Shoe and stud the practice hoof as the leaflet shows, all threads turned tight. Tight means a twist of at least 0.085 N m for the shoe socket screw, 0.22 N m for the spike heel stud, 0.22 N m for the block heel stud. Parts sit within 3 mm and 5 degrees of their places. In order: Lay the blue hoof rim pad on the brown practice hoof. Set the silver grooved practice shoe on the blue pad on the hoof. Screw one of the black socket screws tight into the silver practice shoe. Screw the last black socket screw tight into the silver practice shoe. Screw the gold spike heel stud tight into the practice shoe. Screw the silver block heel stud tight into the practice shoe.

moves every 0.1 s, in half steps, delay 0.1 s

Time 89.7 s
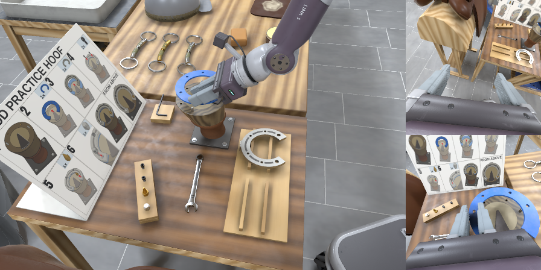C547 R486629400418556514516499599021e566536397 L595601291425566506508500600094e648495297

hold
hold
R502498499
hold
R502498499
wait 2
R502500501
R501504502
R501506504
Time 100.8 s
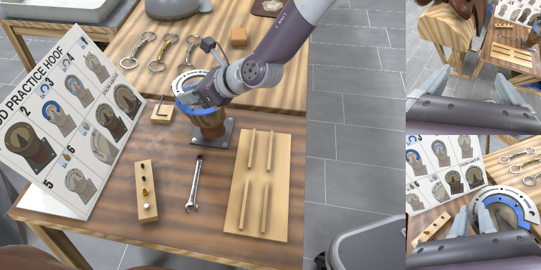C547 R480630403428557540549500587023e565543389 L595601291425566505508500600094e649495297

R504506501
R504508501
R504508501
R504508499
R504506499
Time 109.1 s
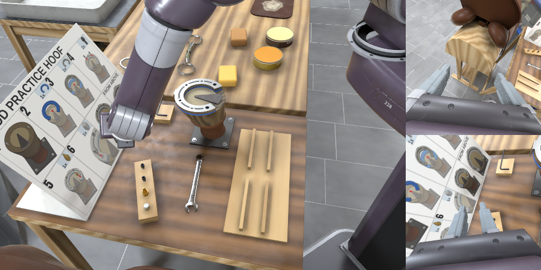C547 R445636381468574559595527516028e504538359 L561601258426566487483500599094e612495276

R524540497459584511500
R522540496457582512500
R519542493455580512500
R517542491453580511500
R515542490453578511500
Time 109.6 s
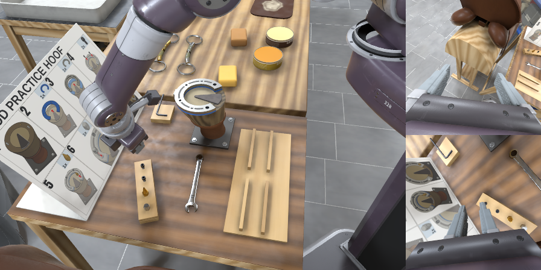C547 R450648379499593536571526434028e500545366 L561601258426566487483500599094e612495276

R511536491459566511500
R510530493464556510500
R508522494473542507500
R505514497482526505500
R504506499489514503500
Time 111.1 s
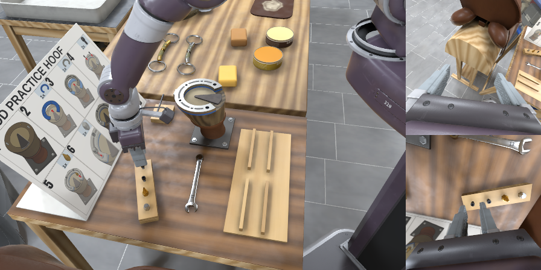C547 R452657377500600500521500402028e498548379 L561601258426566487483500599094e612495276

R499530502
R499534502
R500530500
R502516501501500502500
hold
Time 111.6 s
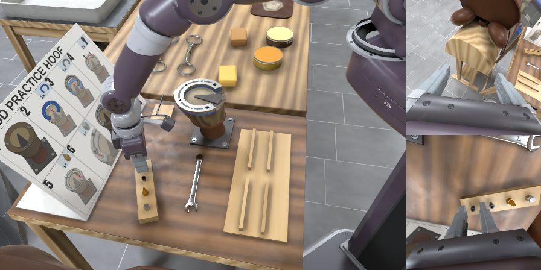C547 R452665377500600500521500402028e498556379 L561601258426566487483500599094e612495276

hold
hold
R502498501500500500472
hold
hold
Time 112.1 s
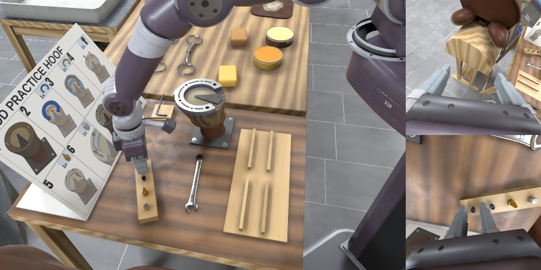C547 R452665377500600500521500402019e498556379 L561601258426566487483500599094e612495276

hold
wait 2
R502478499500478500500
R502454501500452500500
R507432504499426498500
R513420512499408498500
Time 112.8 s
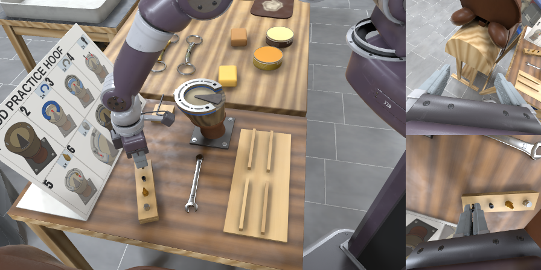C547 R451661377499600500538501407008e498551379 L561601258426566487483500599094e612495276

R526424531499400498500
R540430547501398498500
R546434555500398500500
R548438558499396498500
R550442558499396498500
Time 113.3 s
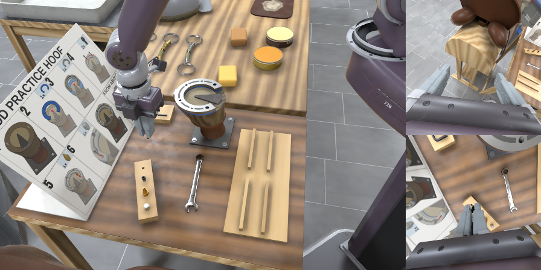C547 R459641386499600500597501476008e503530385 L561601258426566487483500599094e612495276

R549446560500398500500
R552460563501398498500
R554476564501400498500
R544492555500418500500
R532498539500442500500
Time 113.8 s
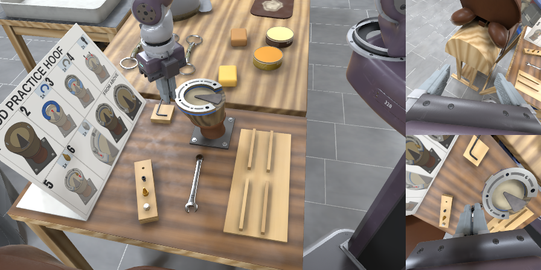C547 R472629403500600500574500567008e512516395 L561601258426566487483500599094e611495276

R519500520501470498500
hold
hold
hold
hold
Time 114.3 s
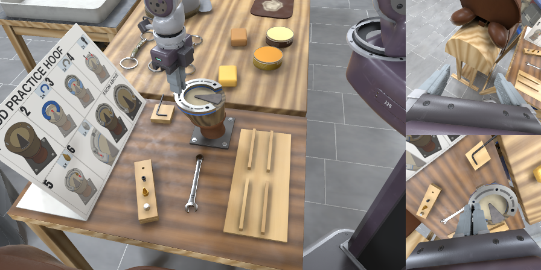C547 R477630409500600500553500584008e514515398 L561601258426566487483500599094e611495276

R502502501
R502508501499500502500
R502510501
R504510499
R502508499
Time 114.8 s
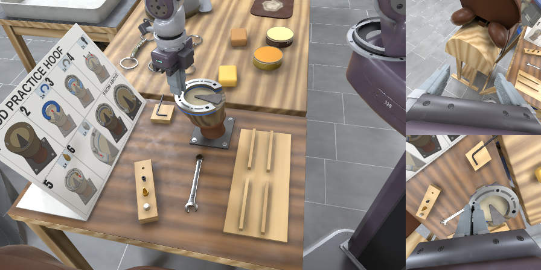C547 R476631409500600500554500584008e513516399 L561601258426566487483500599094e611495276

R502508501501500502500
R502508501
R502508499
R502508499
R502498501
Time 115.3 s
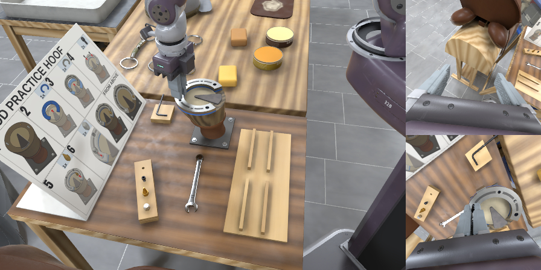C547 R476634409499600500554500584008e513518399 L561601258426566487483500599094e611495276

hold
hold
R502498499
hold
hold
R502496499
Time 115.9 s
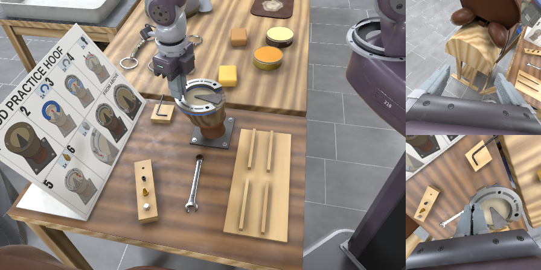C547 R476634409499600501554500584008e513518399 L561601258426566487483500599094e611495276

R502484501
R502474501
R502480499
hold
R502498501
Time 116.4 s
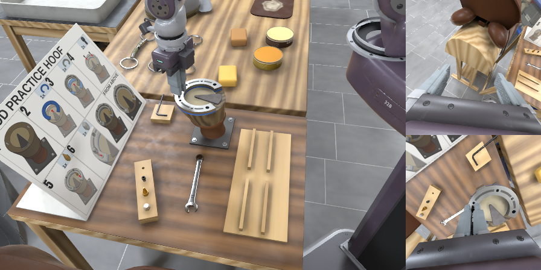C547 R477631409499600501554500584008e514515399 L561601258426566487483500599094e611495276

hold
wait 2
R502500499
R502504501
R501508502
R503510503
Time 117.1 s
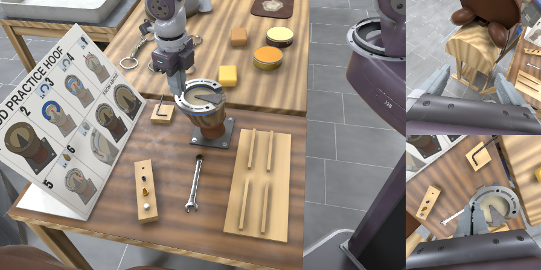C547 R476631409499600500554500584008e514516399 L561601258426566487483500599094e611495276

R504510501
R502508501498500499500
R502508501
R502508499
R502508499
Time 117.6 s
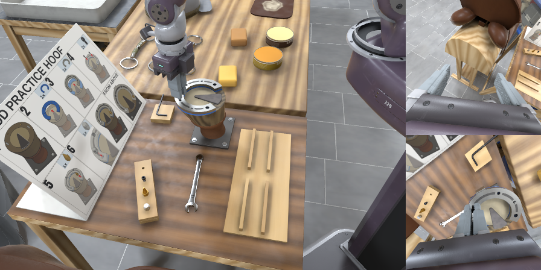C547 R476635410499600500554501584008e512519400 L561601258426566487483500599094e611495276

R502508499
R502508499
R502508499
hold
R502498499
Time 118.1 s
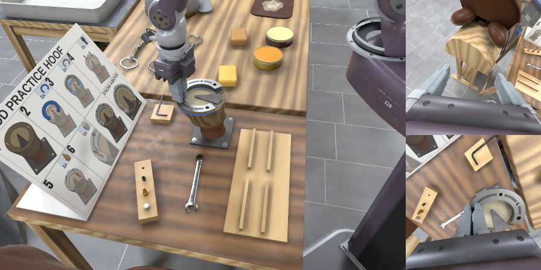C547 R477637409499600500554500584008e511521400 L561601258426566487483500599094e611495276

hold
hold
hold
hold
hold
R502498501500518500500
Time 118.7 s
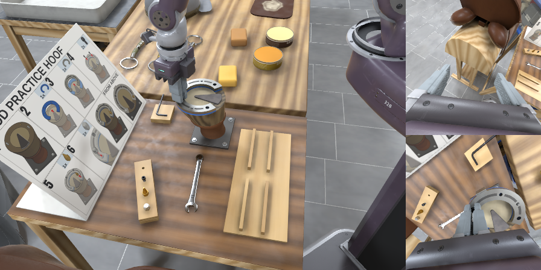C547 R477637409499600500554501584008e511521400 L561601258426566487483500599094e611495276

R502498501500542500500
R502498499500572500500
R501498498500594500500
R501498498500606500500
R501498498500608500500
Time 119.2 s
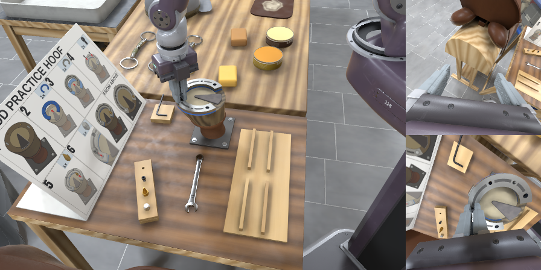C547 R477638409499600499592501538008e511521400 L561601258426566487483500599094e611495276

R501498498500608500500
R501498498500608500500
R501498498500610500500
R501498498500608500500
R501498498500608500500
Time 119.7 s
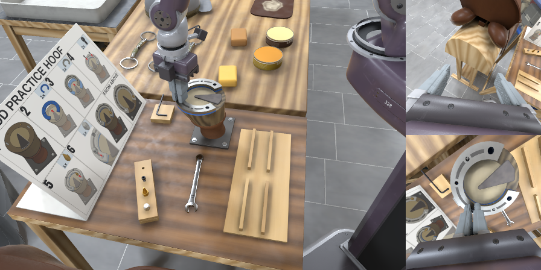C547 R477638409499600500579501439008e512521400 L561601258426566487483500599094e611495276

R500498500500610500500
R498498499498610499500
R498498499500608500500
R498498499500610500500
R498498499500610500500
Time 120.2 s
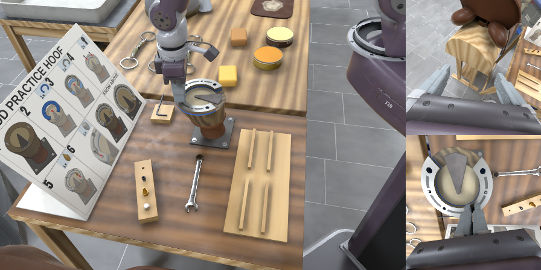C547 R477638409500600500487500401008e511521400 L561601258426566487483500599094e611495276

R498498499499608502500
R498498499499608502500
R500498500500608500500
R500498500500608500500
R499498502500610500500
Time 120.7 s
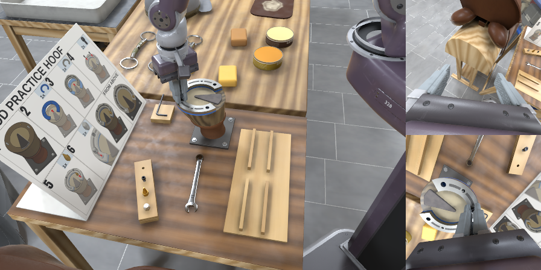C547 R477638409500600500408500461008e512521400 L561601258426566487483500599094e611495276

R499498502502610501500
R499498502502608501500
R500498500500608500500
R500498500500610500500
R500498500502608501500
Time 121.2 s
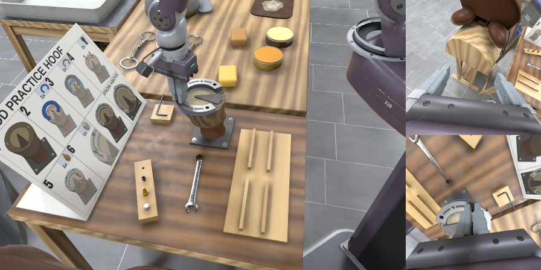C547 R477638409500600499420500560008e512521400 L561601258426566487483500599094e611495276

R500498500502608501500
R502498501500604500500
R502498501500582500500
R502498501502554501500
R502498501502528501500
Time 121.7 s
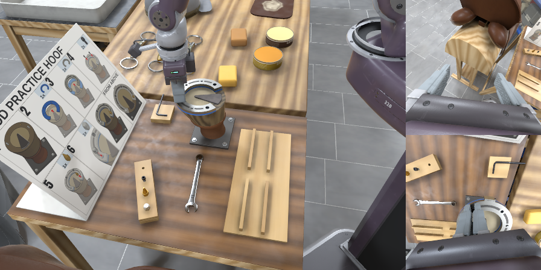C547 R477638409499600500497500600008e512521400 L561601258426566487483500599094e611495276

hold
R502498501500500500500
hold
hold
R502498501500472500510
R502498501500442500509
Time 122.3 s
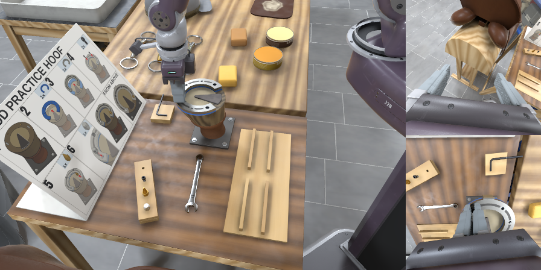C547 R477638409499600500501500600008e512521400 L561601258426566487483500599094e611495276

R502498501499418502500
R502498499499400502500
R502498499500394500500
R502498499500392500500
R502498499500390500500
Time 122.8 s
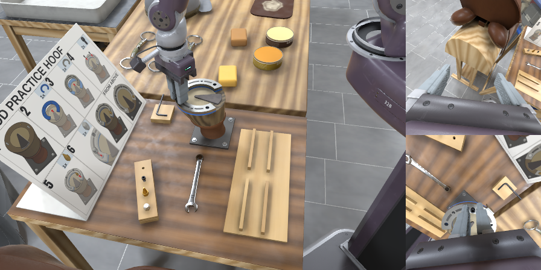C547 R476638409499600500424500565017e512521400 L561601258426566487483500599094e611495276

R502498501500392500500
R502498501500392500500
R504498499500392500500
R502498499499390502500
R502498499499390502500
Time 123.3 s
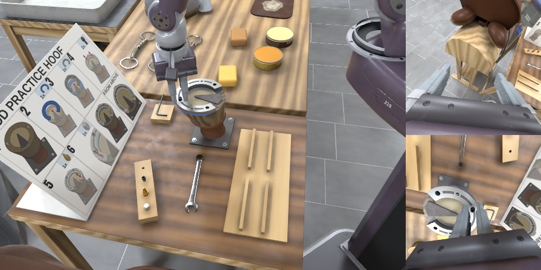C547 R476638409499600500405499467017e512521400 L561601258426566487483500599094e611495276

R504498501500392500500
R502498501500390500500
R502498501500390500500
R502498499500392500500e494496500 Le502500501
R502498499500392500500
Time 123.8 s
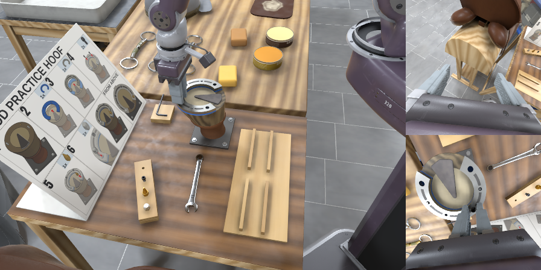C547 R476638409499600500480499402017e512521400 L561601258426566487483500599094e611495276

R502498501500390500500
R502498501500390500500
R502498499500392500500
R502498499499392502500
R502498501499392502500
